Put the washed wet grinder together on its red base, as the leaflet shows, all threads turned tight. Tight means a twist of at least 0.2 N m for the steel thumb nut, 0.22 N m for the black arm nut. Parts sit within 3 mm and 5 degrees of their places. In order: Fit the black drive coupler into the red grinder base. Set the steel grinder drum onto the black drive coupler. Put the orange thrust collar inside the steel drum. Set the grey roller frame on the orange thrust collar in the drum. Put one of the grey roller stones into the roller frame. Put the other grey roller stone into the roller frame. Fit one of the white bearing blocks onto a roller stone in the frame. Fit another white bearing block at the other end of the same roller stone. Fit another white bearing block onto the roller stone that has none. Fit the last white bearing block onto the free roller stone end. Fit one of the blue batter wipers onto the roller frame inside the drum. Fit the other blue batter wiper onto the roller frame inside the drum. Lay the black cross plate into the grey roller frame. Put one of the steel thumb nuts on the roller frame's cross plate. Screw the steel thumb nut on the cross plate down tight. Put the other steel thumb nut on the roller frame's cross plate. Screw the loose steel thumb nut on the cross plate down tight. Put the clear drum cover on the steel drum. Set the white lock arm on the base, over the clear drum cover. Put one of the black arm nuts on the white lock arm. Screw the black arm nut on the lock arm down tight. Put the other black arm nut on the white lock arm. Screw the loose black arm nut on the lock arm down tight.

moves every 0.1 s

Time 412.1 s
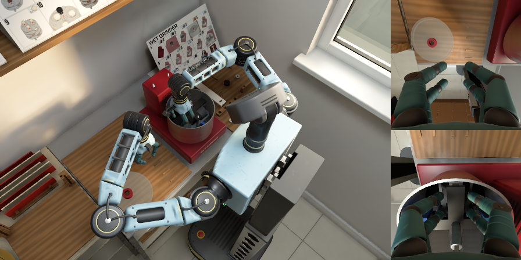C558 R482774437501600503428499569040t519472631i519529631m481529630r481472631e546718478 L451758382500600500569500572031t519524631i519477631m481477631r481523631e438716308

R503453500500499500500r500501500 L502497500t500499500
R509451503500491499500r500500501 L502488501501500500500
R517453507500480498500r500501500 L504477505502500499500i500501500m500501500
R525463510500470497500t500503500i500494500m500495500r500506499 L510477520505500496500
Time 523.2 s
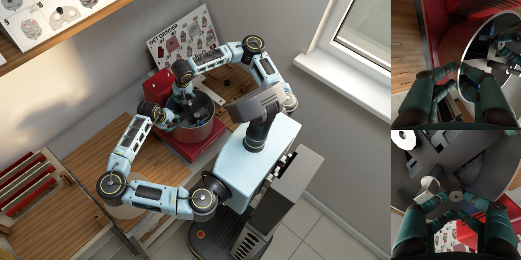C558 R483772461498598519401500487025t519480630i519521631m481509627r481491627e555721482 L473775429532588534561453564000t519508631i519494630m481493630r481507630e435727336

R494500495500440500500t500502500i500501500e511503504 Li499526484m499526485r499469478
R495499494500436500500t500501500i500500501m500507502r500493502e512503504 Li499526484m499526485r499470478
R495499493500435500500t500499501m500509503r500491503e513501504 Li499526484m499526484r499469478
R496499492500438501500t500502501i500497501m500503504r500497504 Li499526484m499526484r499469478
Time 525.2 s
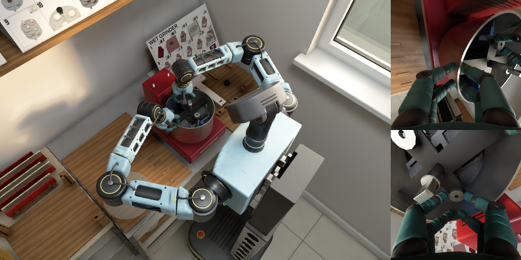C558 R483772461496598518402500482027t519478630i519522632m481510628r481491628e555722482 L473775429532588534561453564000t519508631i519494630m481493630r481507630e435727336

R494499495500441500500m500509502r500491502
R494499495501437500500t500500501m500510502r500490502
R495500493500436500500t500499501m500509503r500491503
R496500492500437501500t500504501i500494500m500499502r500501502
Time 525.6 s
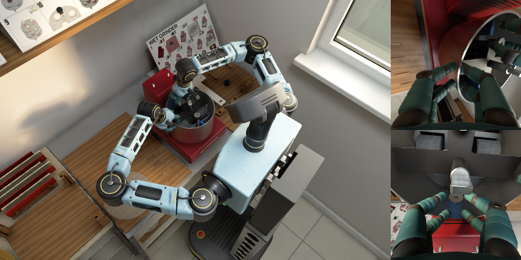C558 R480772460485598512438500422028t519478631i519523632m481519630r481481630e559722484 L473775429532588534561453564000t519508631i519494630m481493630r481507630e435727336

R498499492500446501500t500505500m500498501r500502501
R499499494500460501500t500506500i500494500m500496501r500504501e504502501
R500499497500483500500t500504499i500493498m500496499r500505499
R501499500500506500500t500511495i500482492m500484493r500516493
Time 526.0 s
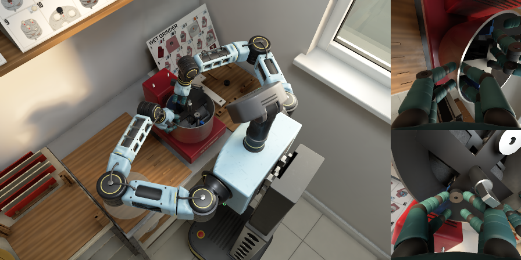C558 R479772458481598503485500401021t519482632i519519632m481516631r481485631e561724484 L473775428532589534561453564000t519507631i519494630m481493630r481507630e435727336

R502499502500530500500t500518492i500472486m500476487r500524487
R503499505500548500500t500515493i500475488m500482491r500518491
R504499506501560500500t500515494i500475489m500488495e490494497
R506498506501564500500i500476489m500489495r500511495e488492496
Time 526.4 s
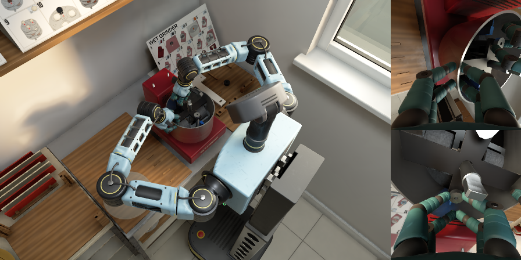C558 R480773459483598509451499413017t519484630i519518631m481506626r481495627e559723484 L473775429532589534561453564000t519508631i519494630m481493630r481507630e435727336

R507498505501566500500
R508498504500564500500t500511496i500482493m500492496r500508496
R507498503500555500500t500504499i500494498m500497499r500503499
R506498501500541500500t500499500i500501500m500501500r500499500
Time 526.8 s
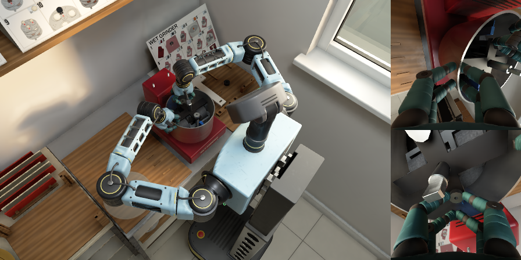C558 R483773461496598518403500477018t519484630i519518631m481506627r481494627e555721483 L473775429532588534561453564000t519508631i519494630m481493630r481507630e435727336

R503499500501518500500t500497500i500503500m500503500r500497500
R500499499501495500500t500495500i500504500m500505500r500495500
R497499498500470500500t500494500i500504499m500511502r500490502
R495499497500452500500t499496500m500511503r500488503e509500503
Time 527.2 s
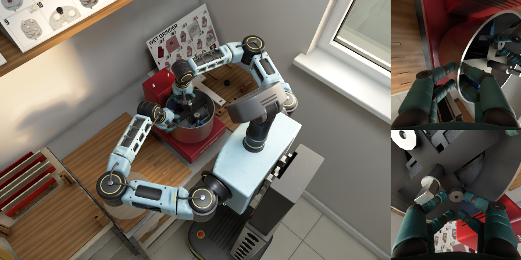C558 R483773461498598519401500487026t519479631i519522632m481510628r481490628e555722482 L473775429532588534561453564000t519508631i519494630m481493630r481507630e435727336

R494499496500441500500t499499501i500500499m500510503r500490503e512500504
R494499495501437500500t500501500i500499500r500493502e512501504
R495499493500436500500t500501500m500504501e512503504
R496500492500437500500t500505500i500496501m500496501r500504501
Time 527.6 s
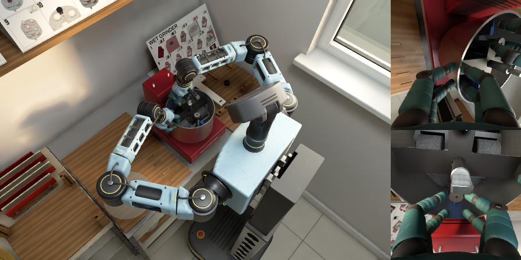C558 R480772460485598512438500421029t519477631i519523631m481521631r481479631e559722484 L473775429532588534561453564000t519508631i519494630m481493630r481507630e435726336

R498499492500446501500i500496500m500496500r500504500
R499499493500460501500t500505500i500495500m500495500r500505500
R500499496500483500500t500505500i500495500m500496500r500504500
R501500499500506500500t500501500i500499500m500499500r500501500
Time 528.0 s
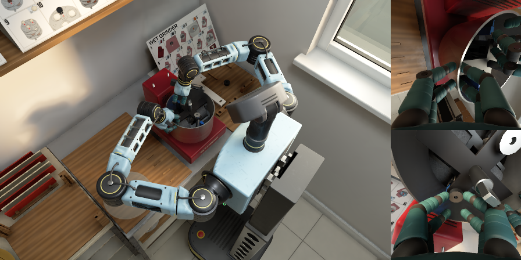C558 R479772458481598503485500401021t519482631i519519631m481516631r481484631e561724484 L473775429532589534561453564000t519507631i519494630m481493630r481507630e435726336

R502500503500530500500t500508497i500488496m500489496r500511496
R503500505500549500500t500515493i500477490m500479490r500521490e493496498
R505499505500560500500t500517492i500474488m500477488r500523488e488493496
R506499505500564500500t500515494i500476489m500487493r500513493
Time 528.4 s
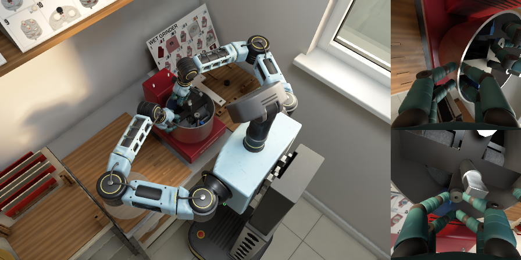C558 R480773460485598510442500419018t519484630i519518631m481506627r481494627e559722484 L473775429532589534561453564000t519508631i519494630m481493630r481507630e435726336

R507499504501564500500r500512494
R508499503501562500500t500511496i500482493m500491496r500509496
R508499502501554500500t500504499i500494498m500497499r500503499
R506498500500542500500t500499500i500501500m500501500r500499500e492497497
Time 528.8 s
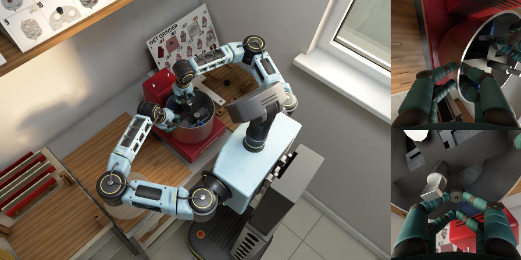C558 R483773461496598519403500477019t519484630i519519631m481506627r481494627e555722482 L473775429532588534561453564000t519508631i519494630m481493630r481507630e435726336

R504499500500525500500t500497500i500503500m500503500r500497500
Rt500495500i500504500m500505500r500495500
R502499499
R501499499500501500500t500499500m500504500r500496500
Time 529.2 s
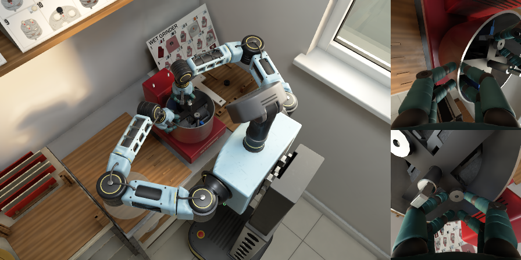C558 R484773462500598519400500499026t519480630i519522631m481510627r481490628e554721482 L473775429532588534561453564000t519508631i519494630m481493630r481507630e435727336

Rt500499500i500500499m500508502r500492502
Ri500499500m500509503r500491503
R501499499500496500500m500509503r500491503
R500499499500489500500t500499501
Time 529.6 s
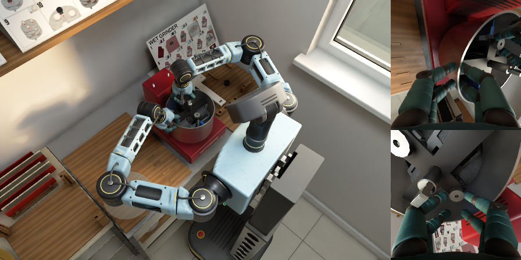C558 R484773462500598519400500499028t519478630i519523631m481519630r481481630e554721482 L473775429532588534561453564000t519508631i519494630m481493630r481507630e435727336

R498499498500475500500m500504501
R496500497500458500500 L501498498
R494500496500445500500r500499500
R494499495500438501500r500499500e512503504
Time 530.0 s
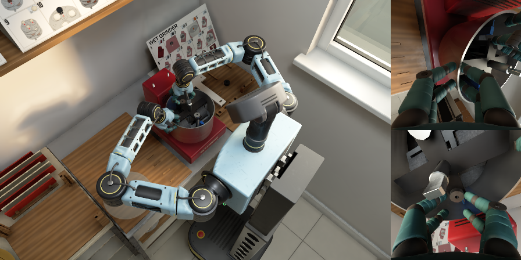C558 R482773461493598517409500459029t519477631i519523631m481522631r481478631e556722483 L473775428532588534561453564000t519508631i519494630m481493630r481507630e435727336

R494499493500436501500e513501504
R496499492500436501500
R497499492501442500500t500506500i500494500m500495500r500505500
R498499493501452500500
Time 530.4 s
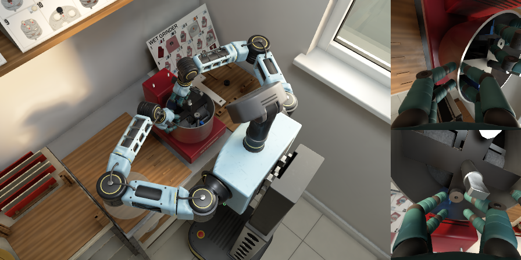C558 R480773459482598507461500408026t519479631i519522631m481522631r481478631e560723484 L473775428532588534561453564000t519508631i519494630m481493630r481507630e435727336

R499499495500471500500t500506500i500494500m500495500
R501499498500493500500t500501499i500500499m500495500r500505500
R502499501500518500500t500509497i500487496m500490497r500510497
R503499504500540500500t500515493i500476489m500480491r500520491
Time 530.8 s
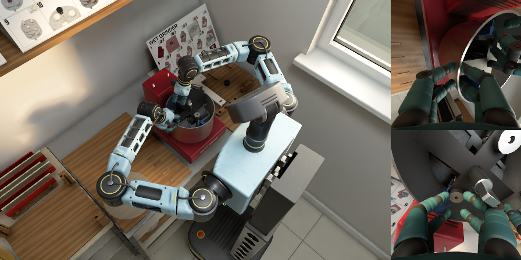C558 R480773458482598504478500403020t519483631i519520631m481514631r481486630e561724484 L473775428532588534561453564000t519507631i519494630m481493630r481507630e435727336

R504499505500555500500t500519492i500470486m500477488r500523488e491493497
R505499506500562500500t500516493i500473487m500486492r500514492
R506499505501565500500t500515494i500474489m500490495r500510495
R507499504501565500500t500514495i500476490m500491496r500509496
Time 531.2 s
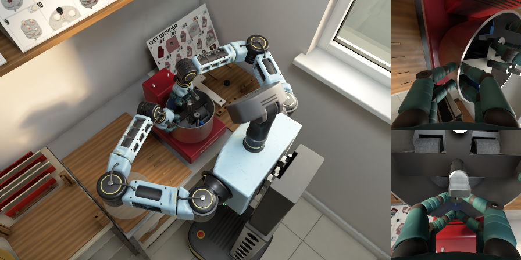C558 R481773460488598514422500438017t519485630i519518631m481506627r481494627e558722483 L473775428532588534561453564000t519508631i519494630m481493630r481507630e435727336

R507498503501559500500t500507498i500487496m500495498r500505498
R507498502500549500500t499500500i500500499m500500499r500500499
R505499501500530500500t500498500i500502500m500502500r500498500
R502499501500507500500t500496500i500503500m500504500r500496500e498497499
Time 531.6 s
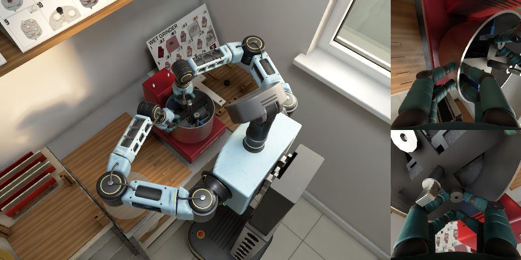C558 R483772461499598518400500493022t519483631i519521632m481507627r481493627e554722482 L473775428532588534561453564000t519508631i519494630m481493630r481507630e435727336

R498500499501482500500t500495500i500504500m500509502r500491502
R496499498501460500500t500494500i500504499m500511503r500489503
R494499496500445500500t500497500i500502499m500510503r500490503
R494499495500438500500i500499499m500508502r500492502
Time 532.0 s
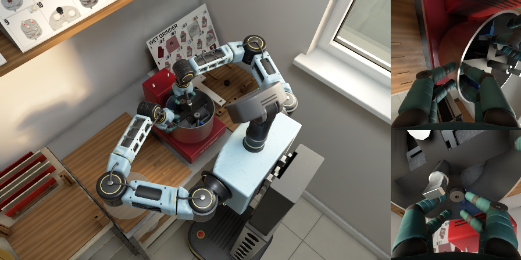C558 R482772461493598517409500459031t519477631i519525631m481517629r481483629e556722483 L473775428532588534561453564000t519508631i519494630m481493630r481507630e435727336

R495500493500436501500i500498500e513502504
R496499492500436501500m500503501r500497501
R497499492500442501500t500504500i500496500m500497501r500503501
R498499493500452500500i500495500
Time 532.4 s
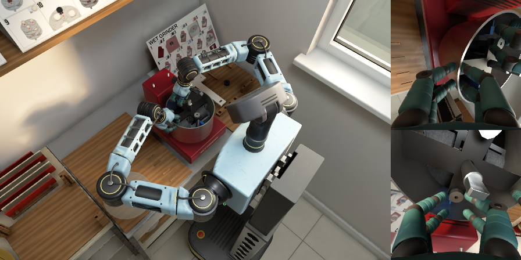C558 R480773459482598507461500408028t519478631i519522631m481521631r481479631e560723484 L473775428532588534561453564000t519508631i519494630m481493630r481507630e435727336

R499499495500471500500t500504500m500495500r500504500
R500500498500493500500t500504500i500496500m500495500r500505500
R502499501500518500500t500502500i500495500
R503499504500540500500t500506498i500489496m500490496r500510496
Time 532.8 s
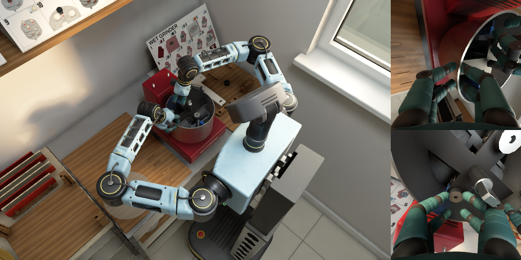C558 R479773458481598504478500403021t519481631i519519631m481515631r481484631e561723484 L473775428532588534561453564000t519508631i519494630m481493630r481507630e435727336

R504499505500555500500t500514494i500478490m500480490r500520490e490495497
R505500506501562500500t500519491i500471485m500475486r500525486e488492496
R507499505501564500500t500517492i500473486m500483490r500517490
R508499504501565500500t500517493i500472486m500484491r500516492
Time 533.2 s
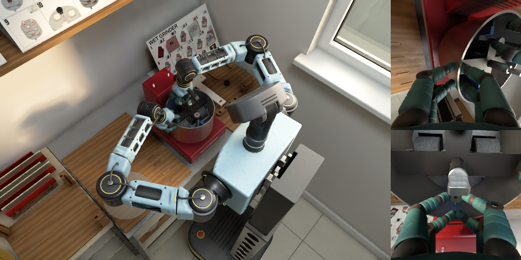C558 R481773461488598515422500438017t519484630i519517631m481505627r481495627e558721483 L473775428532588534561453564000t519508631i519494630m481493630r481507630e435727336

R508499502500559500500t500509497i500485494m500492496r500508496
R507499501500549500500t500499500i500499500m500501500r500499500
R505499500500529500500t500498500i500502500m500502500r500498500
R502499499500506500500t500496500i500504500m500504500r500496500
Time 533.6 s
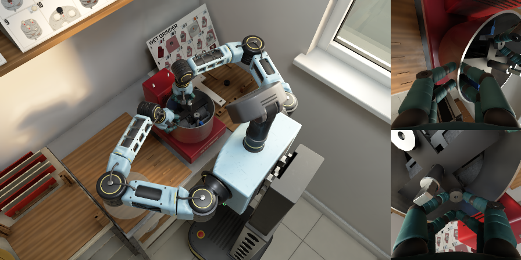C558 R483773462499598519400500493021t519482630i519519631m481507627r481493627e554721482 L473775428532588534561453564000t519508631i519494630m481493630r481507630e435727336

R499499498500481500500t500497500
R496499497500460500500e506499502
R494499496500445500500t500500501m500505501r500495501e509500503
R494499495500438501500t500500501m500509503r500492503e513500504
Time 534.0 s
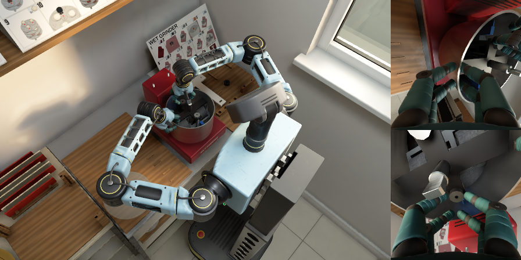C558 R482773461493598517409500459027t519479630i519522631m481511627r481489627e556721483 L473775428532588534561453564000t519508631i519494630m481493630r481507630e435727336

R495499494500436501500t500499501m500510503r500490503
R496499492500436501500m500508503r500492503
R497499492501441500500t500505500i500495500m500499502r500501502
R498500493501452500500m500498501r500502501
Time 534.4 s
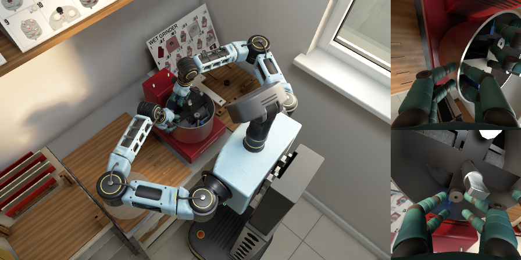C558 R480772459483598507461500408026t519479631i519522631m481519631r481481631e560723484 L473775428532588534561453564000t519508631i519494630m481493630r481507630e435727336

R499500495500471500500t500505500i500495500m500496500r500504500
R500499498500494500500t500503499i500495499m500496499r500504499
R501499501500518500500t500511495i500483493m500484493r500516493
R502499504500540500500t500518492i500473487m500475488r500525488e494494498
